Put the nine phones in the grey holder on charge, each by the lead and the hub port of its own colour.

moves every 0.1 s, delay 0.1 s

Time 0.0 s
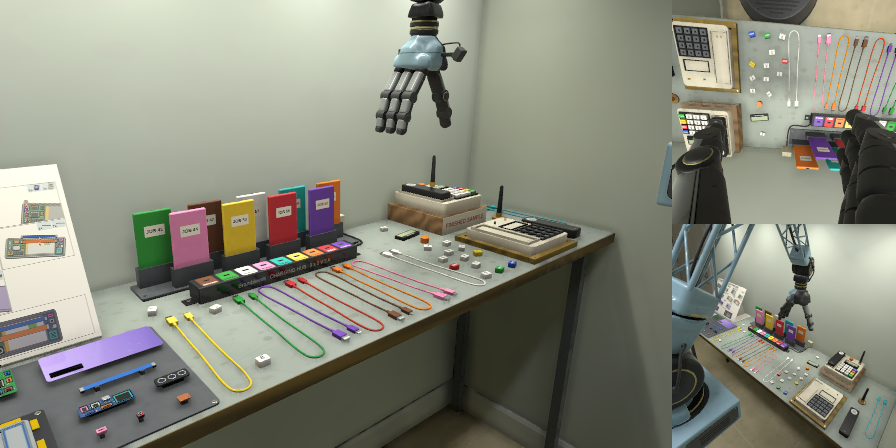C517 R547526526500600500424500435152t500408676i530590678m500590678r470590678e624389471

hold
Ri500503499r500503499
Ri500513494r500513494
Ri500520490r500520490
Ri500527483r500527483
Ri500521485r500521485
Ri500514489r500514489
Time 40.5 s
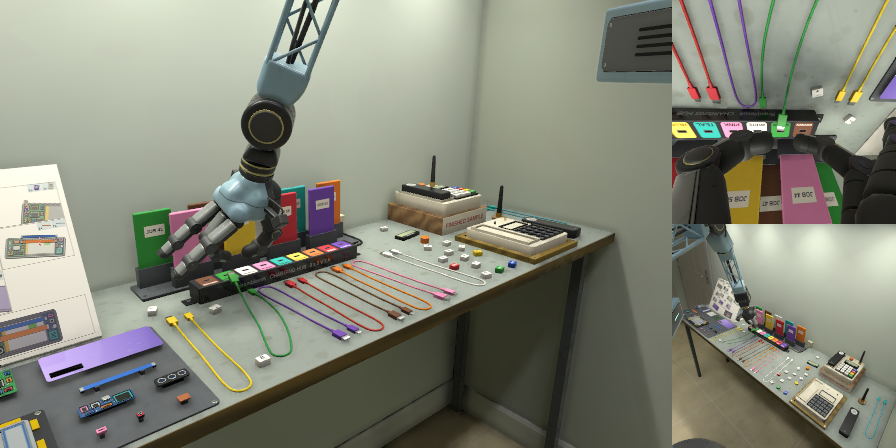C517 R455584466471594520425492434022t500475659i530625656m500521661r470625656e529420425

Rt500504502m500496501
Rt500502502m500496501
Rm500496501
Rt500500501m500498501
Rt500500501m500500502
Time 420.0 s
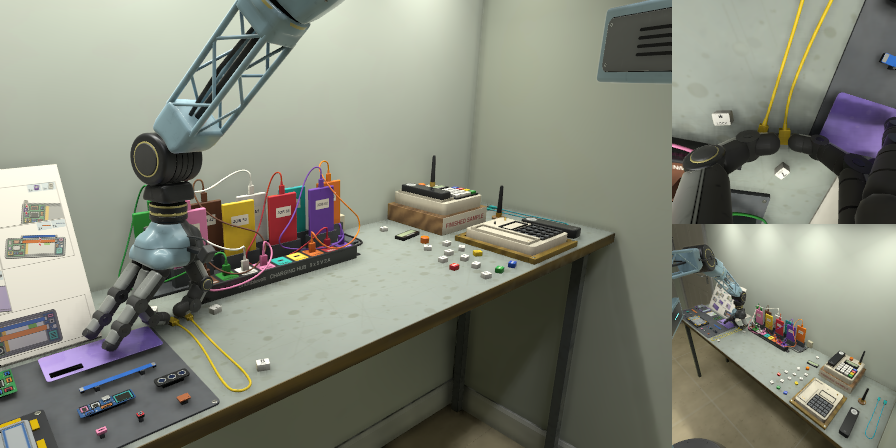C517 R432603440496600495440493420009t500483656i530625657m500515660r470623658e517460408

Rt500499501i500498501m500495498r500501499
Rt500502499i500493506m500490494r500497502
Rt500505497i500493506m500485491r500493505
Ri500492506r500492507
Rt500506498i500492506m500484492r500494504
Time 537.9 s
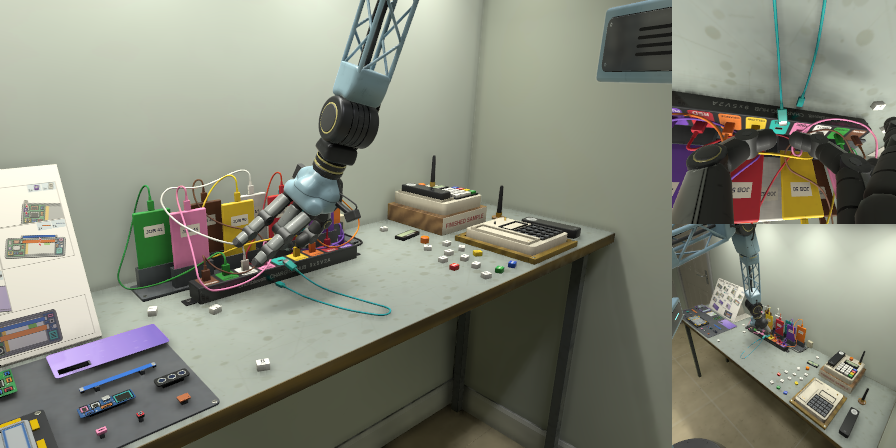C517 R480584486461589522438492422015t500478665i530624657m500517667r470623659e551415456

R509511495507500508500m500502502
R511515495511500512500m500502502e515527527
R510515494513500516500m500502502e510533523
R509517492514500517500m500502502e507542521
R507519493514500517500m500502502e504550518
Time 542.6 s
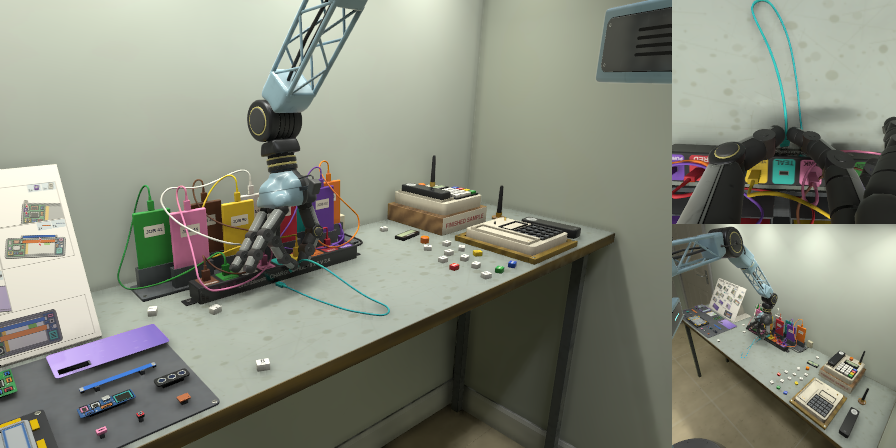C517 R483591483518596479423500436001t500489676i530624657m500513679r470623659e532442442

R496495504515500513500
R498494503518500515500
R499495503519500515500
R499497502520500516500
R499497501520500516500
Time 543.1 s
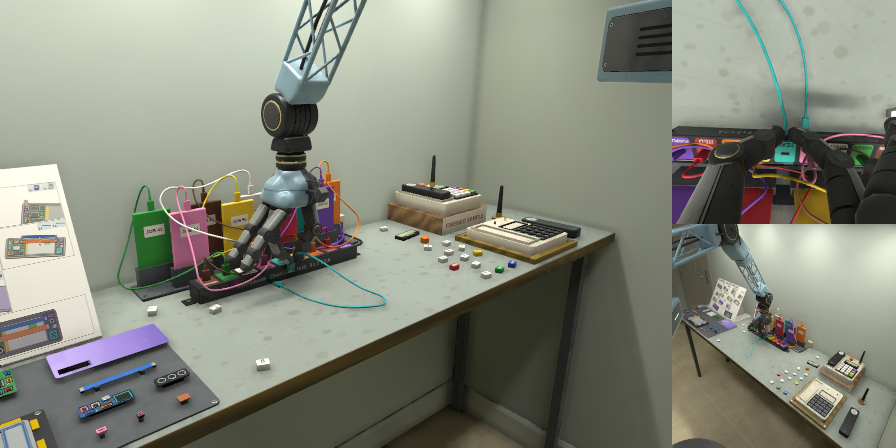C517 R480589486499600501423500436001t500489676i530624657m500513679r470623659e532427437

R500498501520500516500
R500499501519500515500
R501499500519500515500
R501500499518500514500e494504491
R502499498512499509500
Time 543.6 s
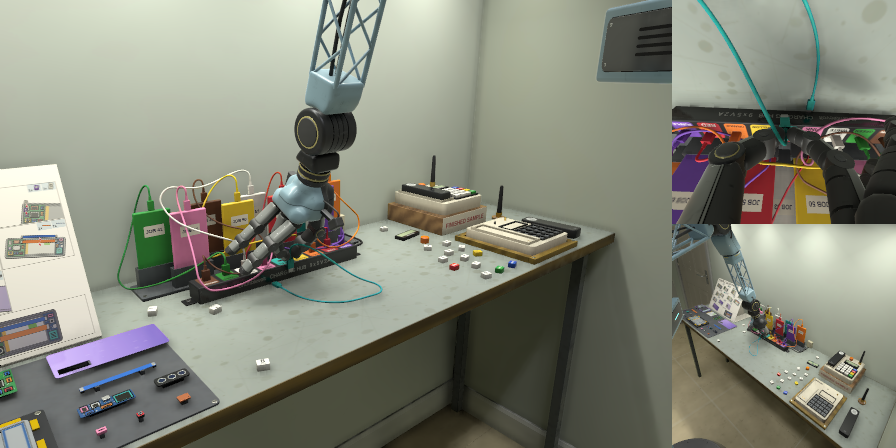C517 R479588487474591531423500436001t500489676i530624657m500513679r470623659e531420430

R502496500
R502489499499500499500
R504484495494500496500
R505483494491500493500
R505486495490500491500
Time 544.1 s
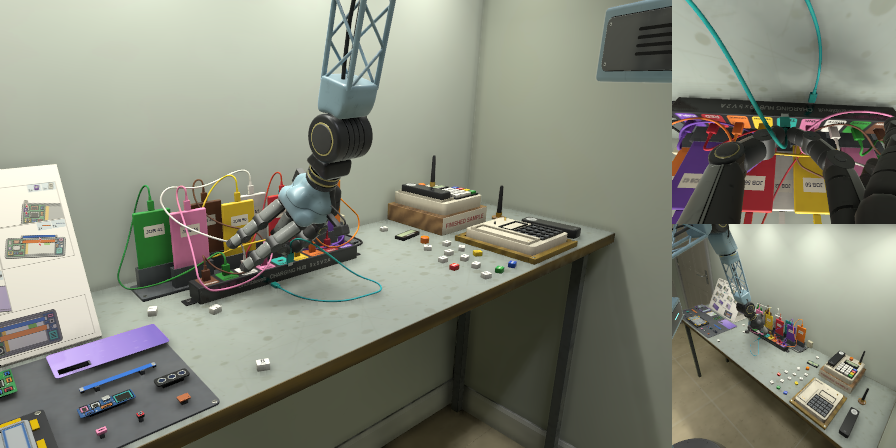C517 R480584486467585540423500436001t500489676i530624657m500513679r470623659e532416429

R503492496492500493500
hold
hold
hold
hold
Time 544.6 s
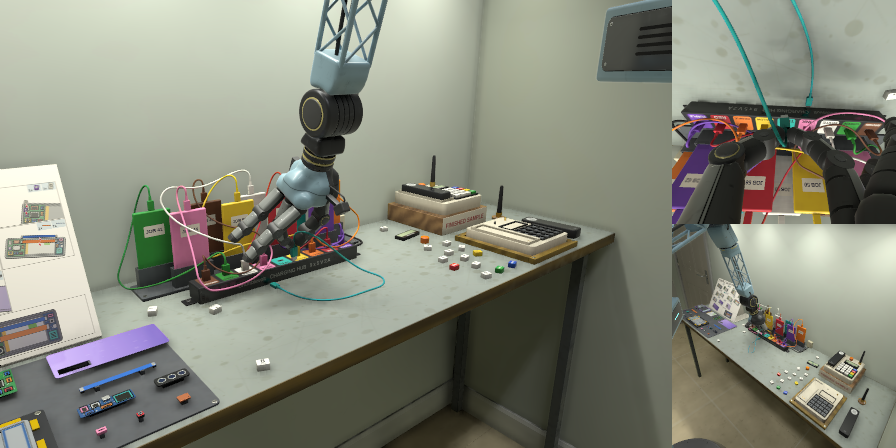C517 R482581485474592531423500436001t500489676i530624657m500513679r470623659e533411428

hold
hold
R500499500
hold
hold
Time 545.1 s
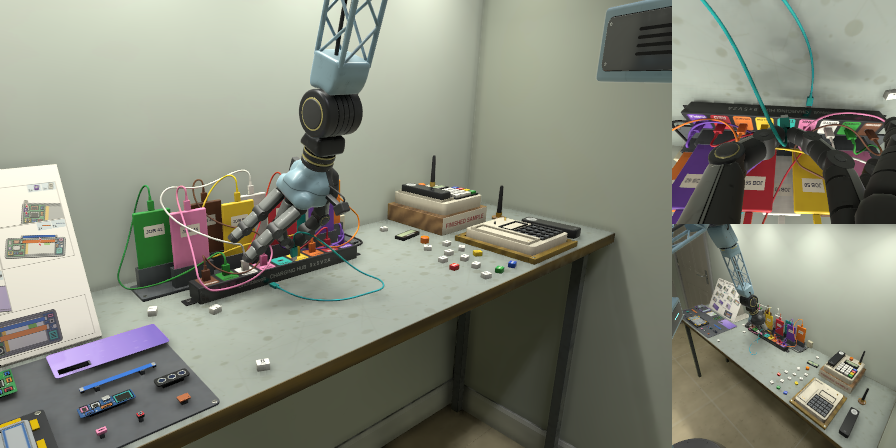C517 R482581485474592531423500436001t500489676i530624657m500513679r470623659e533411428

hold
hold
hold
hold
hold
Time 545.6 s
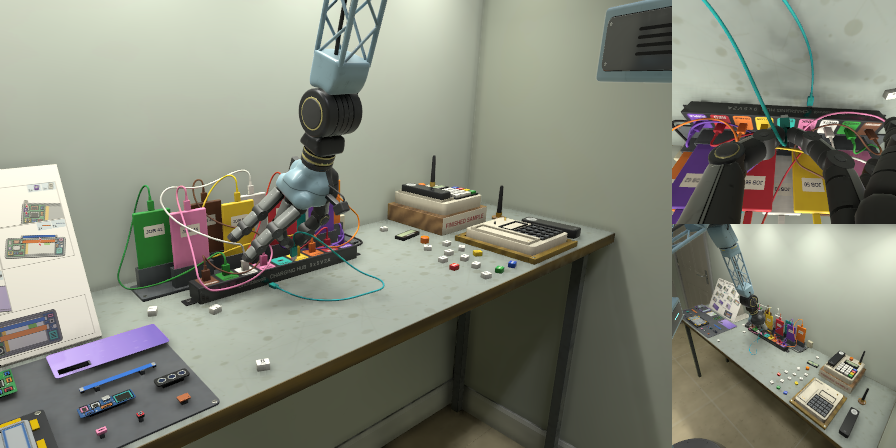C517 R482581485474592531423500436001t500489676i530624657m500513679r470623659e533411428

hold
hold
hold
hold
hold
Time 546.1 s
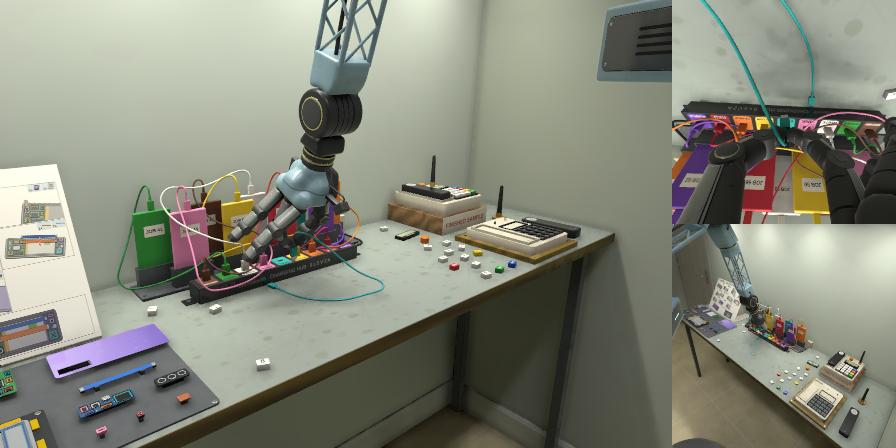C517 R482581485474592531423500436001t500489676i530624657m500513679r470623658e533411428

hold
hold
hold
hold
Re498501496
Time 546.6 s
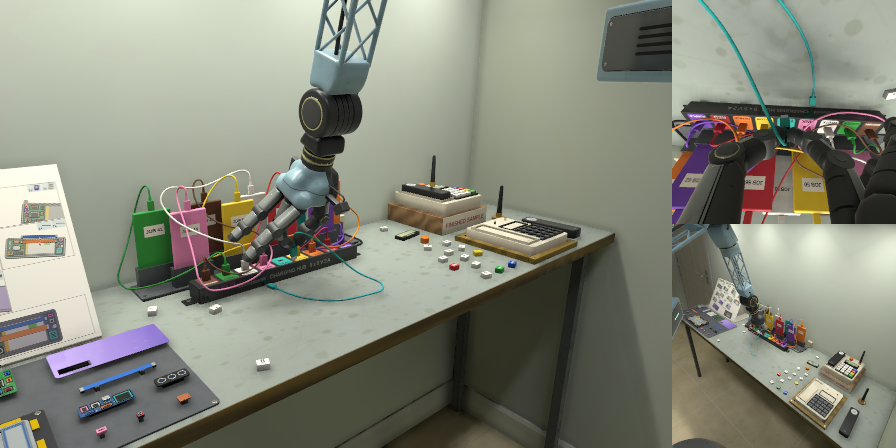C517 R482581485474592531423500436001t500489676i530624657m500513679r470623658e533411428

hold
hold
R502488497
R503474493
R503459489499500500500
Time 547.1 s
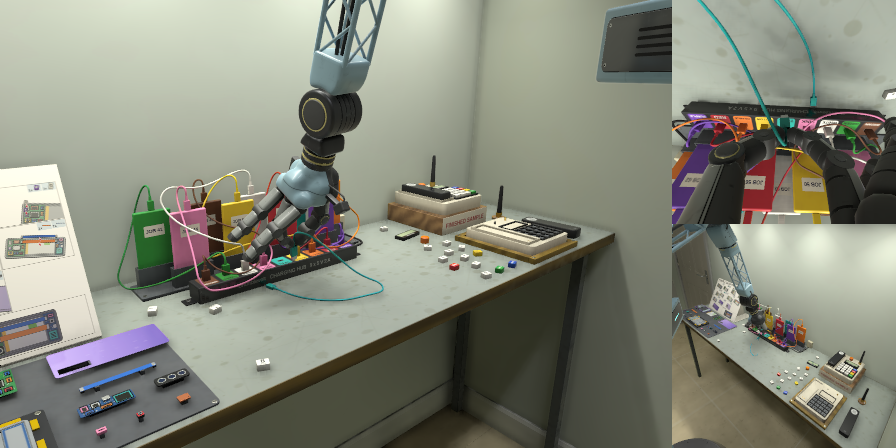C517 R482579484474592531423500436001t500489676i530624657m500513679r470623658e533410426

R505451486499500499500
R505442486498500498500
R505435484497500498500
R505430487497500497500e531447480
R505429490496501496500
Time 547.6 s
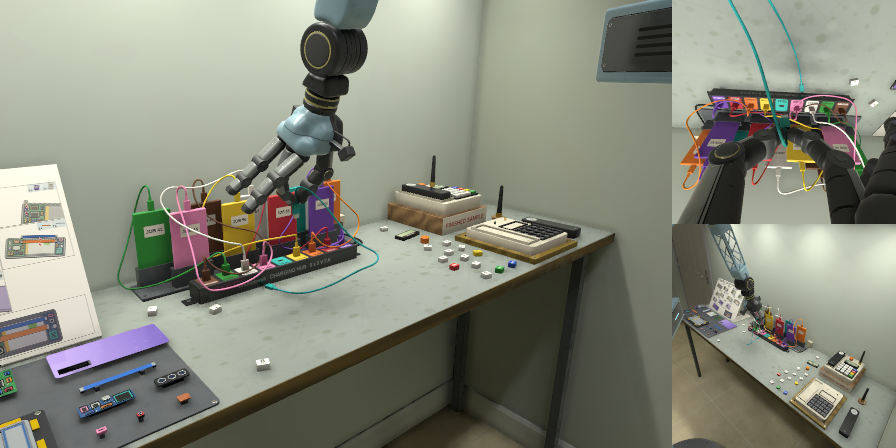C517 R484553477475593529423500436001t500489676i530624657m500513679r470623658e542387417

R504428493496501496500
R503428494495500496500
R503428495495500495500
R504428496494500495500e534468487
R505429493494500495500
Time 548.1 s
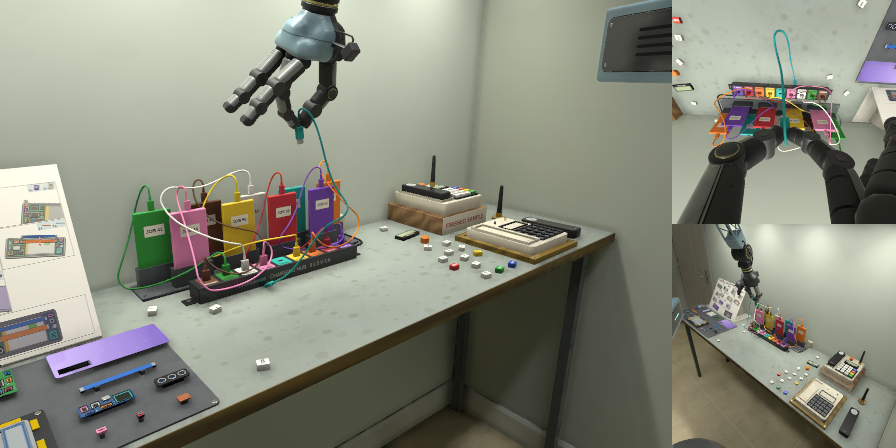C517 R486516473481596522423500436001t500489676i530624657m500513679r470623658e562364410

R509430490494500495500
R517434485494501495500
R526439478494501495500
R536451468494500495500
R544464460494500495500
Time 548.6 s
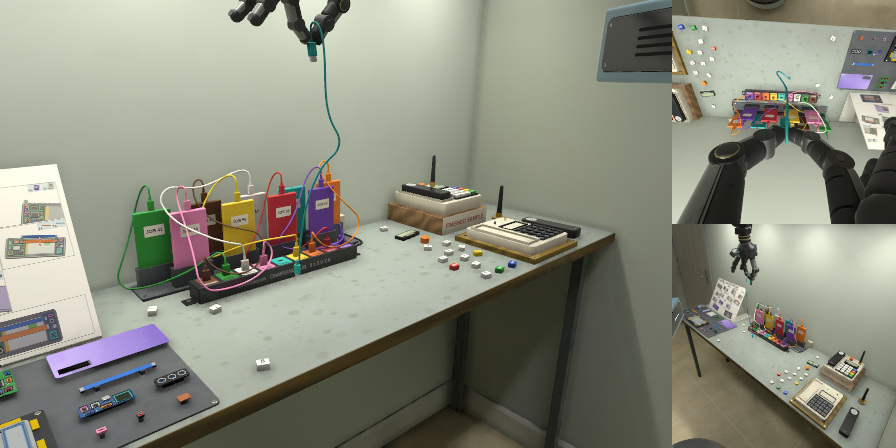C517 R492484467488598514423500436001t500489676i530624657m500513679r470623658e581348402

R549480456495500495500
R551492455495500495500
R553502453495500495500
R553509453495500496500
R551519455496500496500
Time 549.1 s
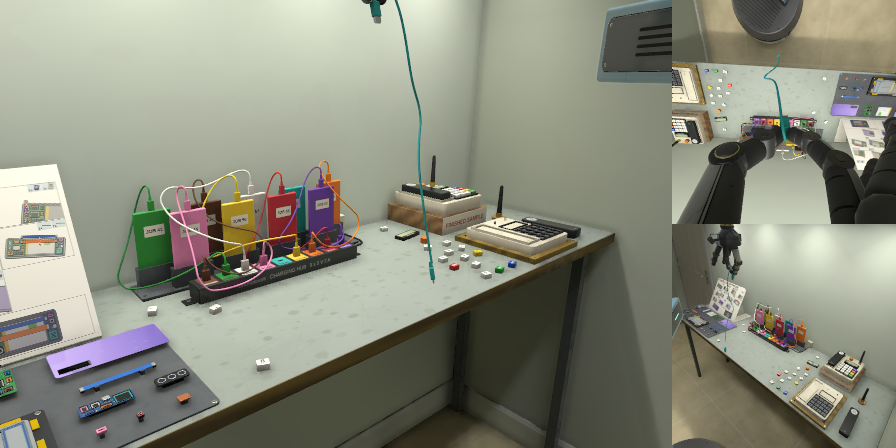C517 R518471444496600505423500436001t500489676i530624657m500513679r470623658e605337392

R547529458497500497500
R535544467498500498500
R522557479498500498500e473506504
R504561496499500499500
R488558511500501500500
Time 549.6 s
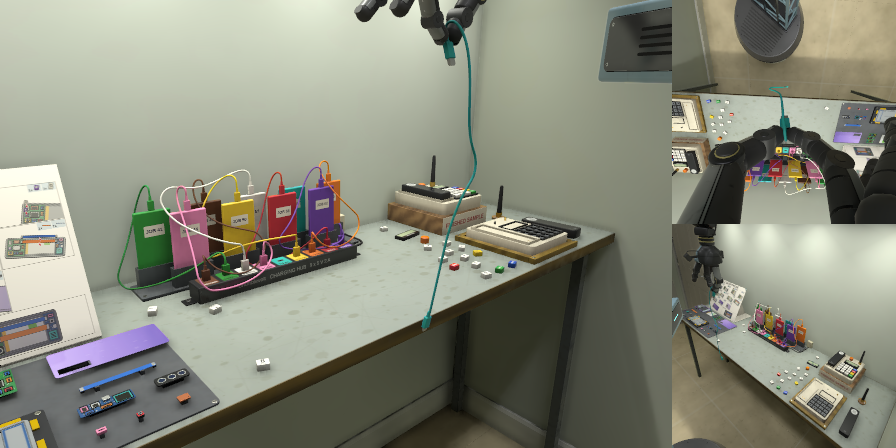C517 R540489425499600501423500436001t500489676i530624657m500513679r470623658e610336388

R478551523501501502500
R470545532502502503500
R464540538503502504500
R459538541504502505500
R458538542505502506500
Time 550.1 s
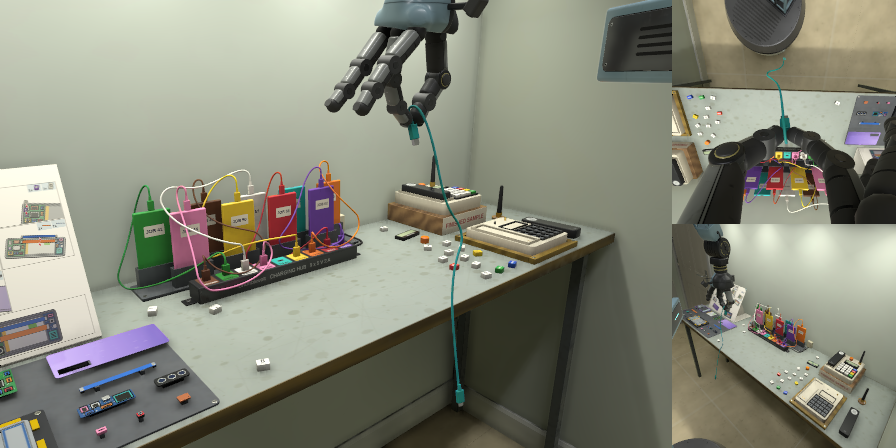C517 R530514435498600502422500438001t500489676i530624657m500513679r470623658e581348401

R459540542506503506500
R460543540506503506500
R461546538506503507500
R463548537506503507500
R465549535506503506500
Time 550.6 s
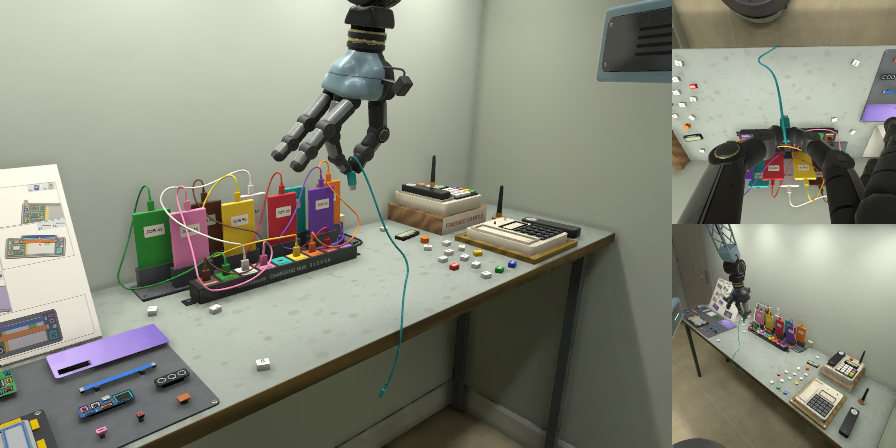C517 R507539457489599512419498442001t500489676i530624657m500513679r470623658e558368415

R465551533505503506500
R465553533504502505500
R468552534504502505500
R470549533
R471541531502500503500
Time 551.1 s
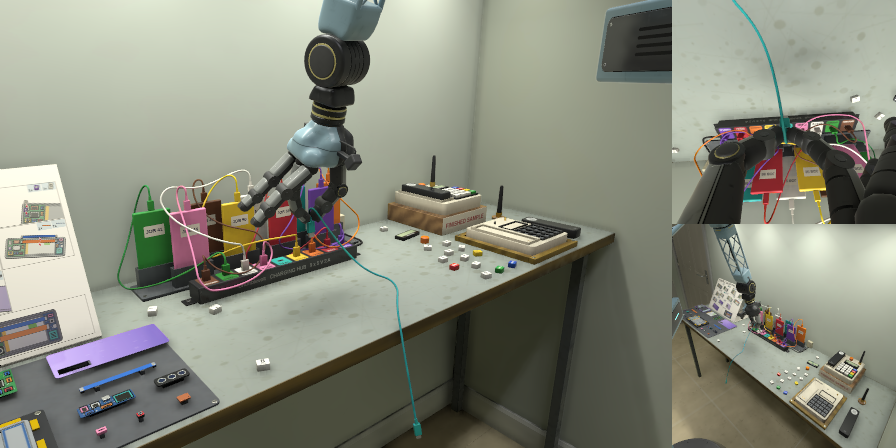C517 R489566475483597520416496446001t500489676i530624657m500513679r470624658e541396426

R473529532
R476516530e493529511
R479505525e495520507
R485500516e498511505
R493498509e501504504
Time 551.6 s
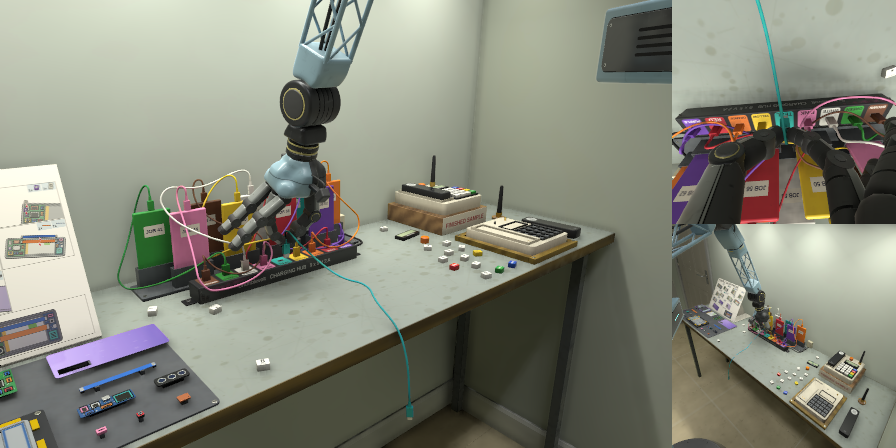C517 R476580490481596521416495446001t500489676i530624657m500513679r470624658e535415434

Re501501502
hold
hold
hold
hold
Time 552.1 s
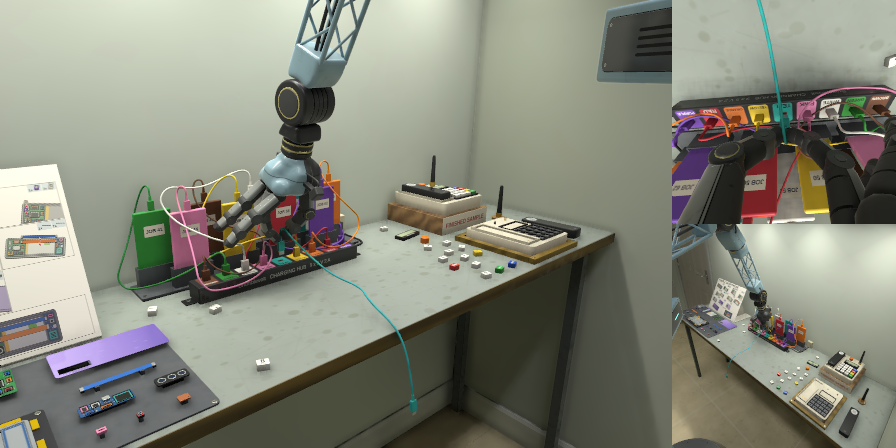C517 R474580492480596521416495446001t500489676i530624657m500513679r470624658e535416435

hold
hold
hold
hold
hold
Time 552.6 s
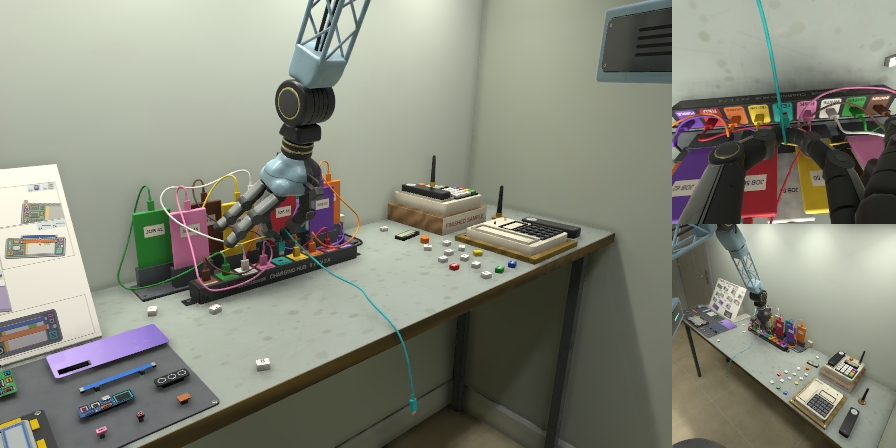C517 R474580492480596521416495446001t500489676i530624657m500513679r470624658e535416435

hold
hold
R500503501501499501500
R500506502501498501500
R501507502501497501500
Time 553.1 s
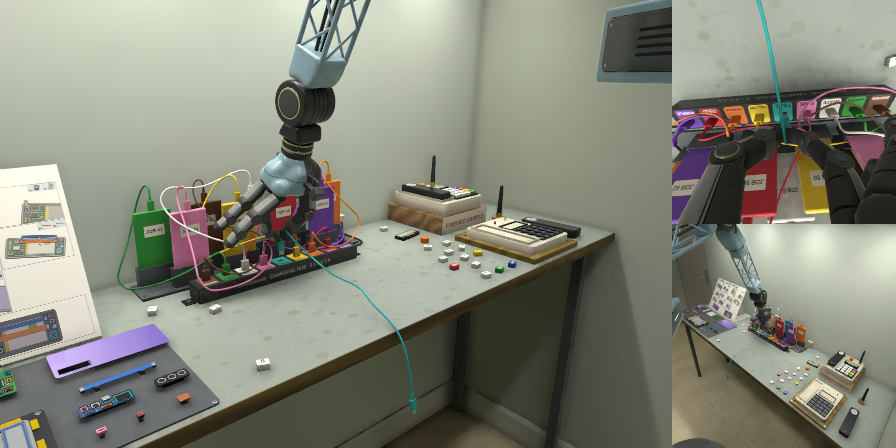C517 R474580492480595522417495445001t500489676i530624657m500513679r470624658e535416435

R500506503501497502500
hold
hold
hold
hold
